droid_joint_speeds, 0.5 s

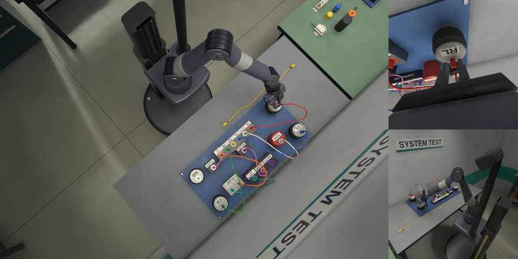R joints -38 36 89 -39 31 65, 542 283 119, 57 3 -82, -5 100 0, 23. Torso joints 500. Base. Camera 466 -250 1370, -10 10 -99, 68 73 0

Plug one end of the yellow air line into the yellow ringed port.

[-0.02, -0.09, 0.02, 0.06, 0.07, -0.06, 0.73, 0.000, 0.000, 0.000, 0.000]
